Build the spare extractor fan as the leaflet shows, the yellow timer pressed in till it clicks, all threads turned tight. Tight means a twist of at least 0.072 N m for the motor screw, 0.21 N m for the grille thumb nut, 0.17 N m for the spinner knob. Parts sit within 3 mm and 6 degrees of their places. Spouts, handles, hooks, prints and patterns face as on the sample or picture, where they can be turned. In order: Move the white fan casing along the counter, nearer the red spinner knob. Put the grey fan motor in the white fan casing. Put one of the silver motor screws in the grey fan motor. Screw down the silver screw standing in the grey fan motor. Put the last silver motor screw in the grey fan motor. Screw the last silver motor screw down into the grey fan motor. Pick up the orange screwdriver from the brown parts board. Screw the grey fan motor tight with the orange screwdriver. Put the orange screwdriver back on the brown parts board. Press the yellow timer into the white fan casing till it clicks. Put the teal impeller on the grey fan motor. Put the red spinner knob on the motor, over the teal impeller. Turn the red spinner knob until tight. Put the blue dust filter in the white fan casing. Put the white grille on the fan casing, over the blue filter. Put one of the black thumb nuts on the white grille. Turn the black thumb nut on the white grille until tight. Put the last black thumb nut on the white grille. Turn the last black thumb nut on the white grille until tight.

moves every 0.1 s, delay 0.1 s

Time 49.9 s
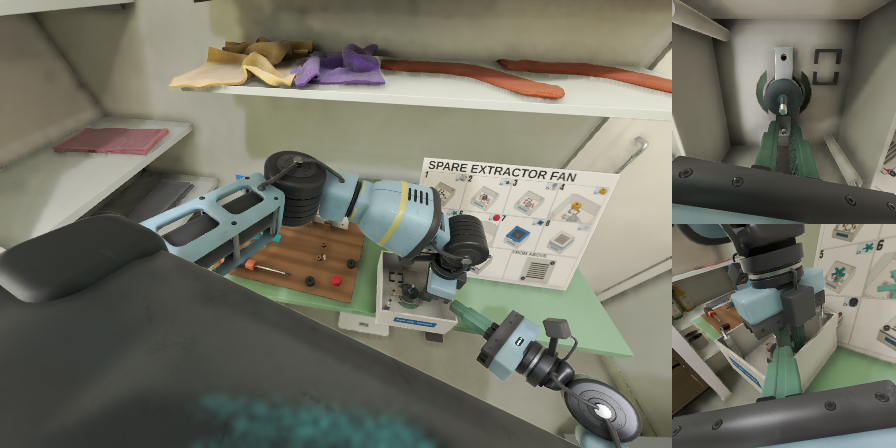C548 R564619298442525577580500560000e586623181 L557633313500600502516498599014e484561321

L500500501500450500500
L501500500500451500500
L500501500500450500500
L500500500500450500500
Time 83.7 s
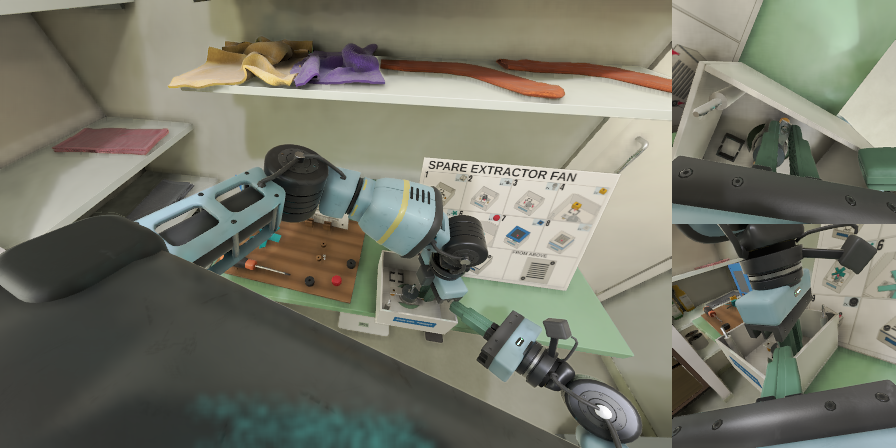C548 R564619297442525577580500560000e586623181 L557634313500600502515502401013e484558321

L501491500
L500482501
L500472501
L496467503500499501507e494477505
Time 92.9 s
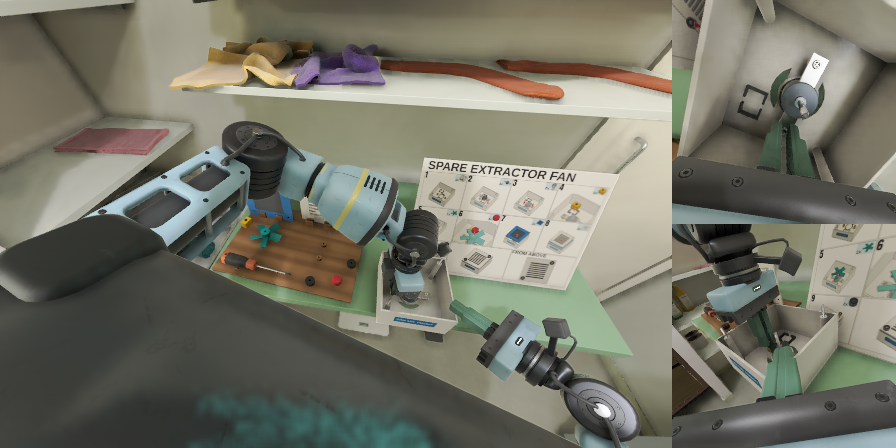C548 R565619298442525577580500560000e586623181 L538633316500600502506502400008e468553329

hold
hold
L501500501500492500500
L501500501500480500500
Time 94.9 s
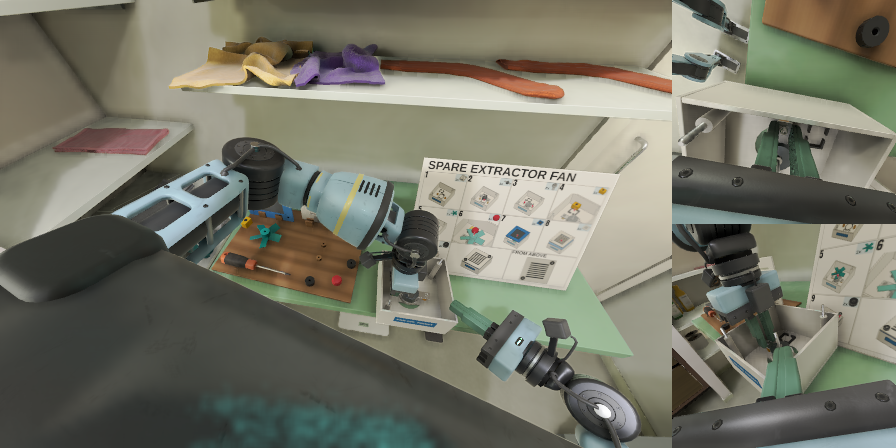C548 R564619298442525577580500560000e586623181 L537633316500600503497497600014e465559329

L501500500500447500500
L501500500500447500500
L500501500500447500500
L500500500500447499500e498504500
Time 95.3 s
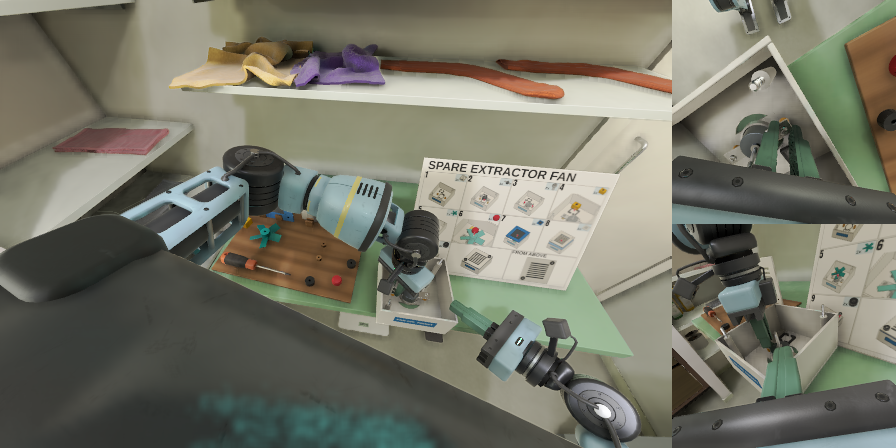C548 R564619298442525577580500560000e586623181 L538633316500600503425498566014e465563329

L500500500500447499500
L501500500500447500500
L500501500499447500500
L500500500500447500500
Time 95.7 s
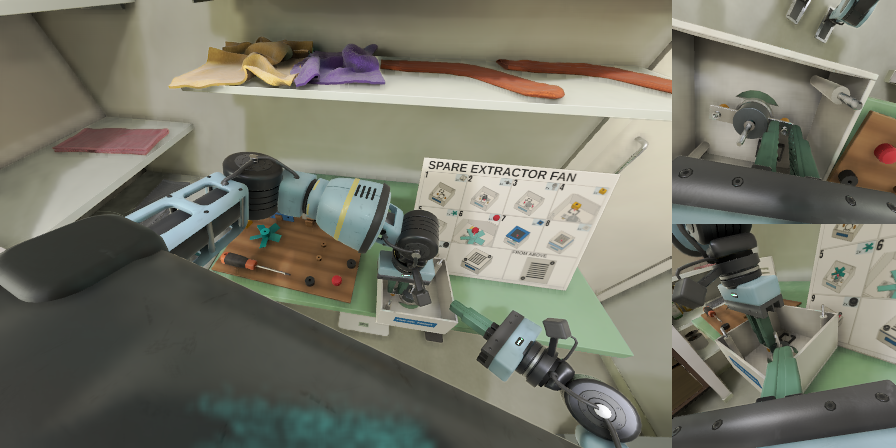C548 R564619298442525577580500560000e586623181 L538633316500600502400500492014e464565328

L500500501500451500500
L501500500500460500500e499503500
L500500500500474500500
L500500500500489500500
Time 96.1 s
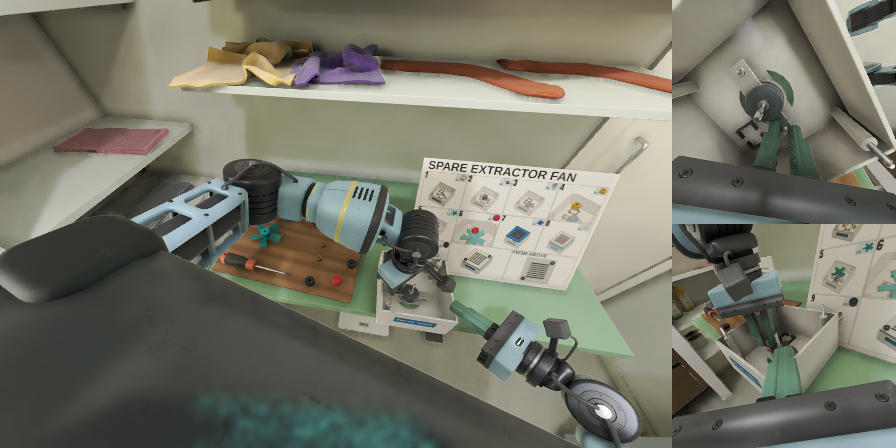C548 R564619297442525577580500560000e586623181 L537633316500600502422501437014e464567328

hold
hold
L500501500500500500486
hold
L500500500
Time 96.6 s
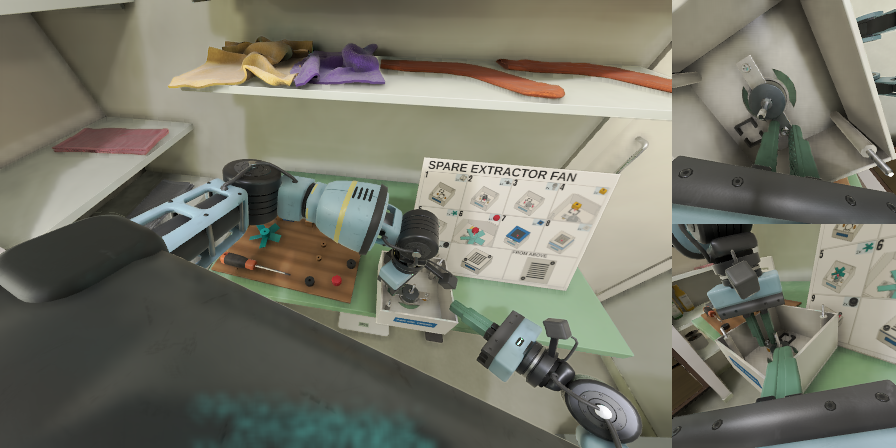C548 R564619298442525577580500560000e586623181 L537633316500600502424501435009e463567328

hold
L500500500500507500500
L500500500500520500500
L500500500500534500500
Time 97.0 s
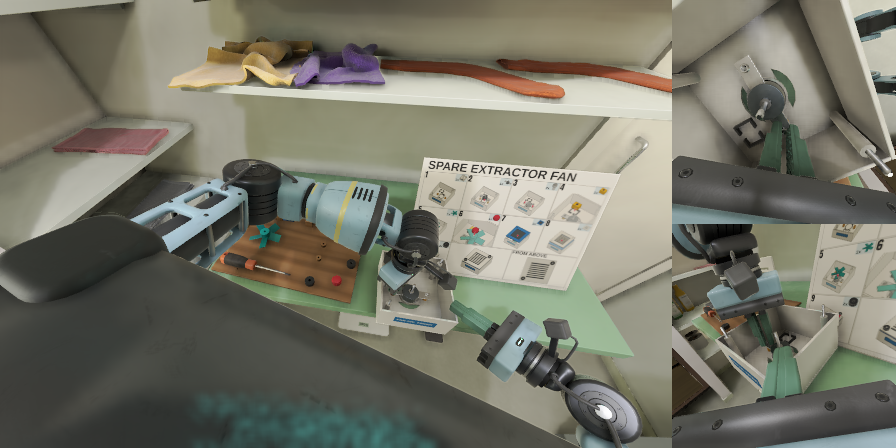C548 R564619297442525577580500560000e586623181 L537633316500600502415501447008e463567328

L500500500500545500500
L500500500500551500500
L500500500500553500500
L500500500501553501500
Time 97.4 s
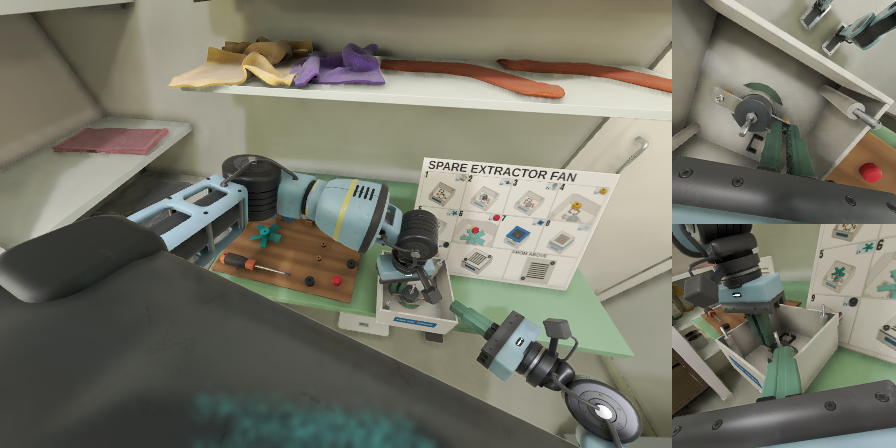C548 R564619298442525577580500560000e586623181 L537633316500600502400500507008e464564329

L500500500501553501500e503490501
L500500500500553500500
L500500500500553500500
L500500500500553501500
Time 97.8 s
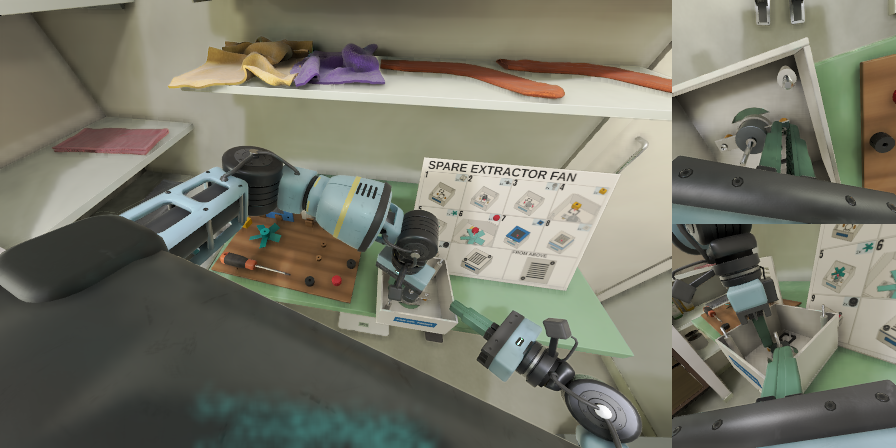C548 R564619298442525577580500560000e586623181 L538633316500600502437498577008e465561329

L500500500500553501500
L500500500500553500500
L500500500500554500500
L500500500500554500500e503492500
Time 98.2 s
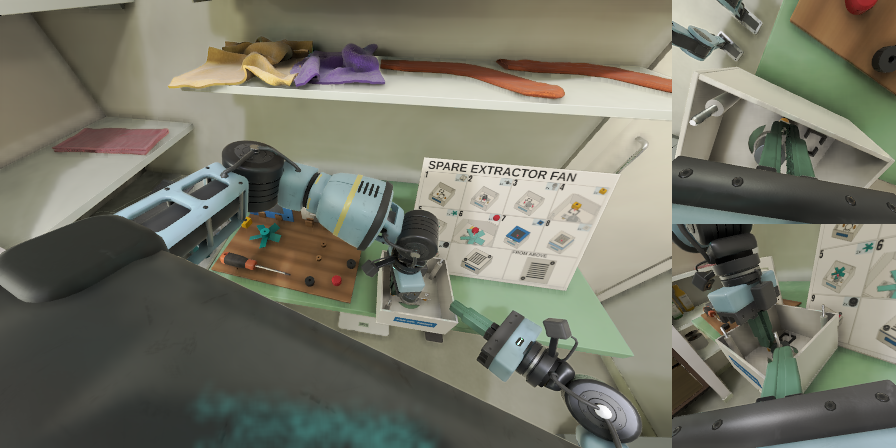C548 R564619298442525577580500560000e586623181 L538633316500600502512498599008e465559329

L500500500500553500500
L500500500500553501500
L500500500500553501500
L500500500500553500500
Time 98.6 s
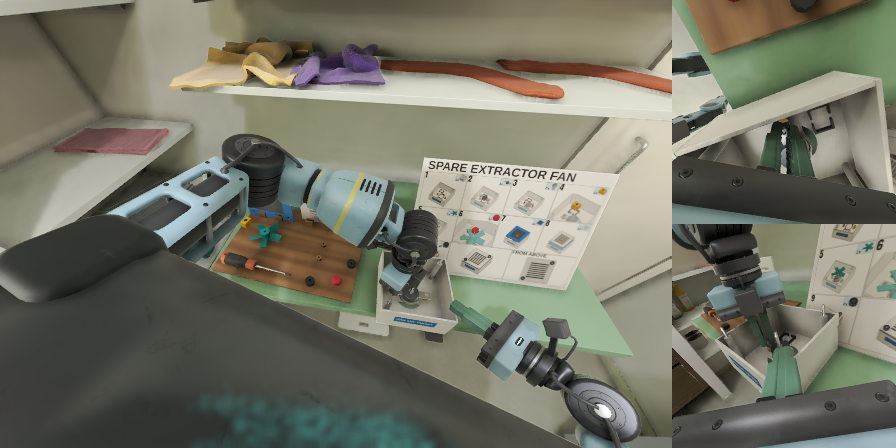C548 R564619298442525577580500560000e586623181 L538634316500600502581499559008e466557329

L500500500500553500500
L500500500500553500500
L500500500500553500500
L500500500500553500500e503494500
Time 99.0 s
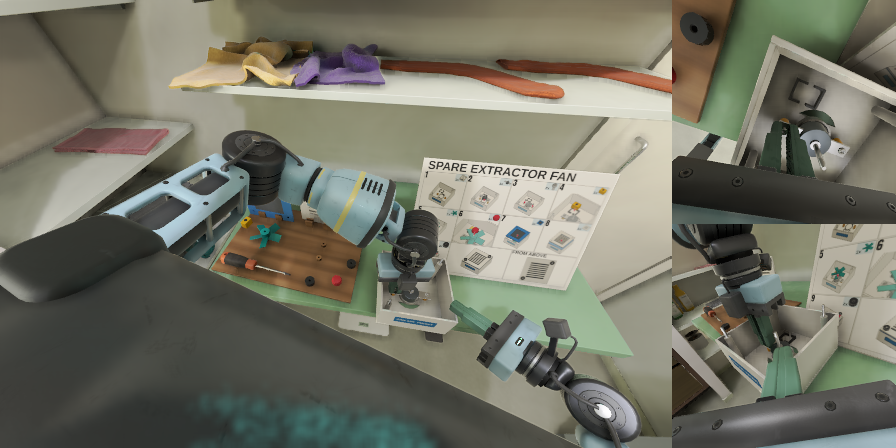C548 R564619298442525577580500560000e586623181 L538634316500600502598500482008e467555329

L500500500500553500500
L500500500501553500500
L500500500501553501500
L500500500500549501500
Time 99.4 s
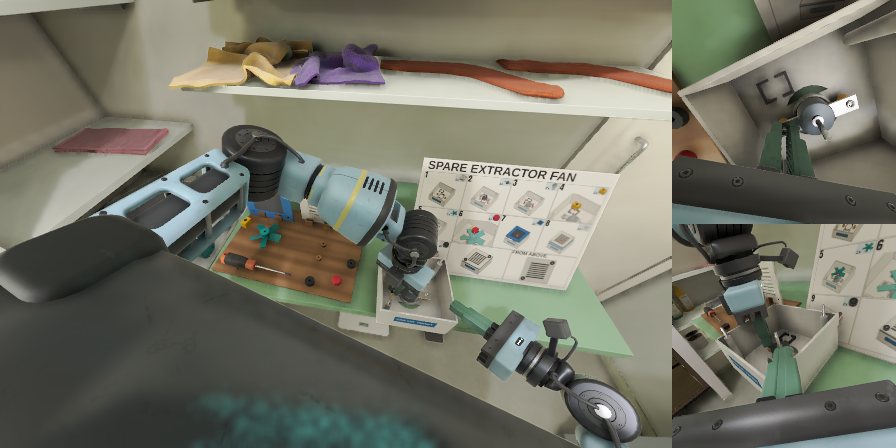C548 R564619298442525577580500560000e586623181 L538633316501600502555502417008e467553329

L500501500500540501500
L500501500500527500500
L500500500500512500500
hold
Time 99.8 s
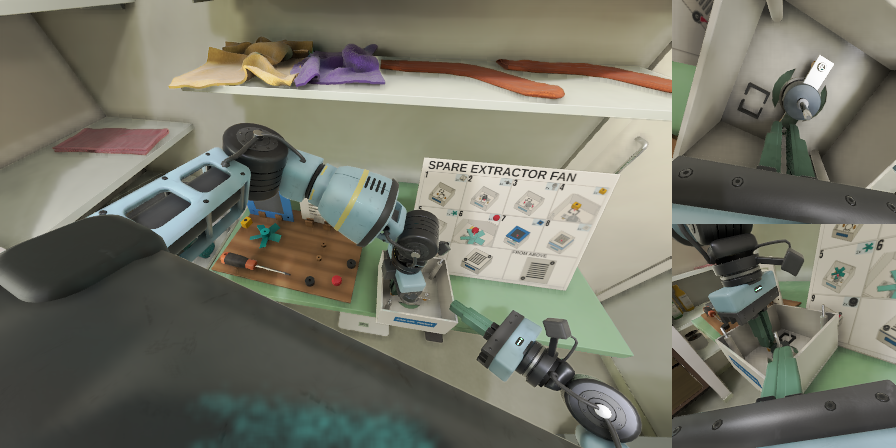C548 R564619298442525577580500560000e586623181 L538634316500600502507502400008e468553329

hold
L500500500500500500510
L500500500500500500506
hold
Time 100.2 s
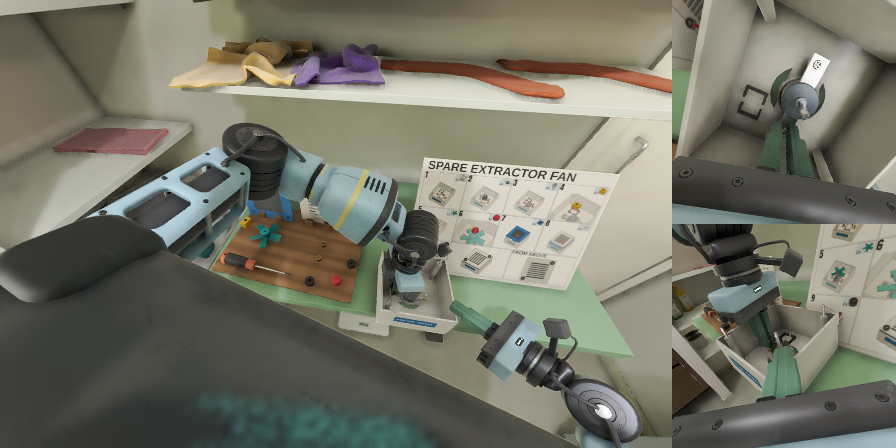C548 R564619298442525577580500560000e586623181 L538633316500600502506502400018e468553329

hold
L500501500500497500500
L500501500500486500500
L500500500500473500500
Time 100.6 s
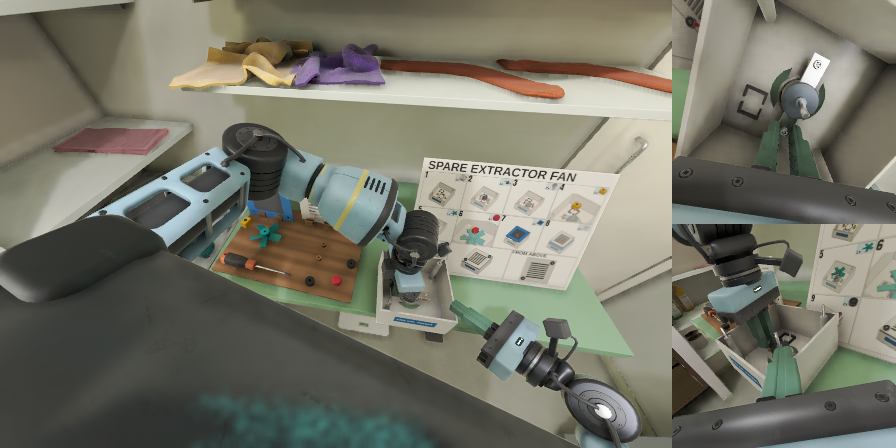C548 R564619298442525577580500560000e586623181 L538634316500600502515502401014e468553329

L500500500500460500500e500499500
L500500500500452500500
L501500500500448500500
L500500500500447499500
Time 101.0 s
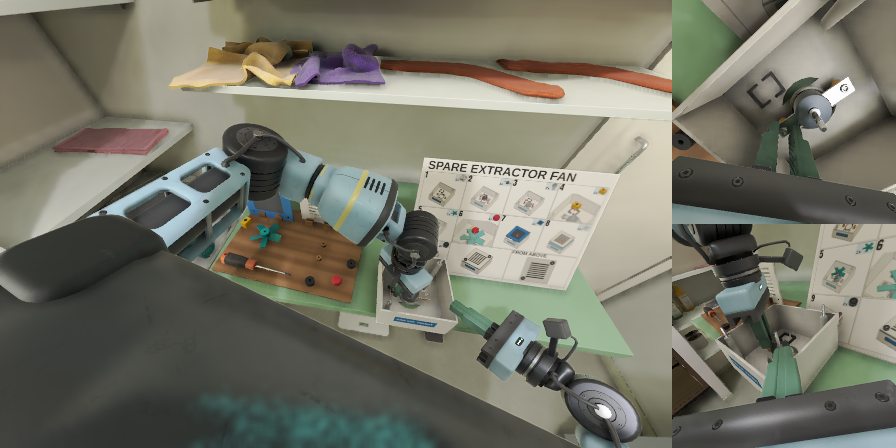C548 R564619298442525577580500560000e586623181 L538634316500600502567502426014e468554329

L500500500500447499500
L500500500500447500500
L501500501500446500500
L501500501500447500500e499501500
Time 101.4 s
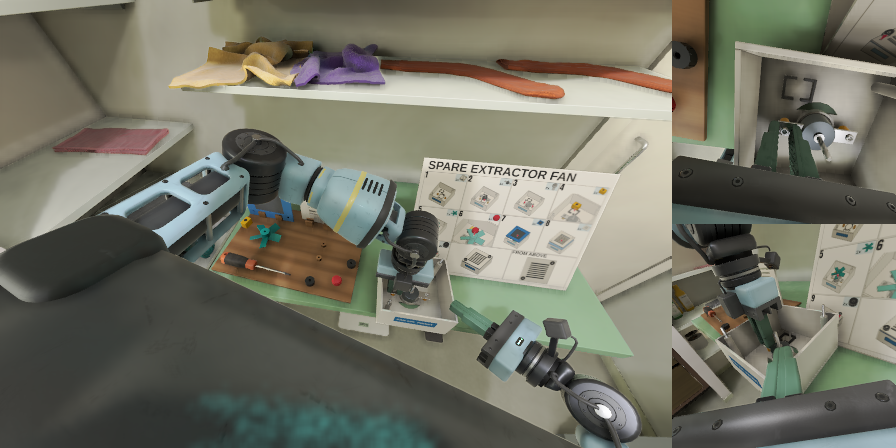C548 R564619298442525577580500560000e586623181 L538634316500600502600500498014e467556329

L500500500500447499500
L500500500500447499500
L500500500500447500500
L500500500500447500500
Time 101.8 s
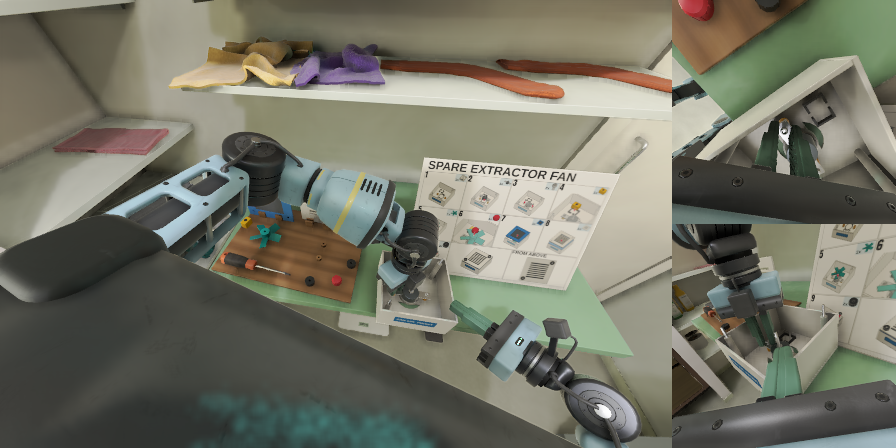C548 R564619298442525577580500560000e586623181 L538634316500600502570498571014e466557329

L500500500500447499500
L500500500500447499500
L500500500500447500500e500503500
L501500500500447500500
